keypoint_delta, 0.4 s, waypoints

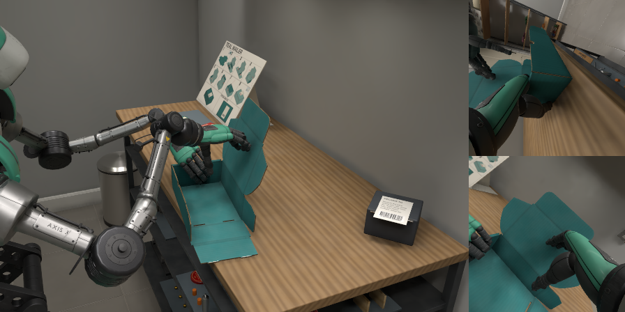R -18 518 1113, 33 91 25, 72 -42 56, 93, tips 15 -8 124, 21 97 127, 4 102 126, -12 103 122, -28 102 104. L -99 654 1259, 56 83 7, -30 12 95, 5, tips 15 -45 123, 21 -64 125, 4 -67 124, -12 -68 121, -28 -71 110. Base. Camera 1452, 0 42 91, 100 -1 0

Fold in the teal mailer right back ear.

R451498473480501486492513495t500500500i500504498m500500500r499500500l500500500 L496518497511493501507495510t501485493i499507498m500503499r500502500l500501500 B500500500
